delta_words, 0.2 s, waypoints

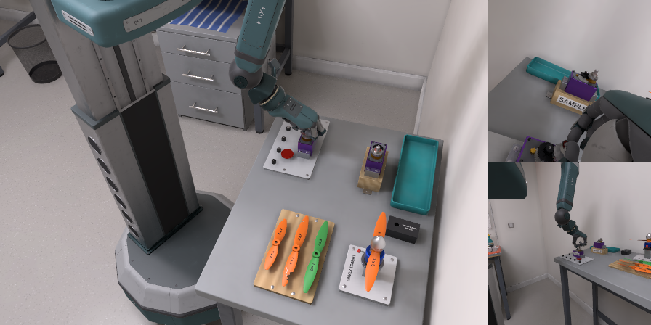R 110 779 779, 21 96 19, 81 -6 -59, 0, tips 18 40 99, 20 56 103, 6 43 72. Base. Camera 844, -5 75 66, 100 6 0

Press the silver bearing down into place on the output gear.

R down 9 away 2 tipleft 1 open 1t501506502i501492499m500500497 B500500500
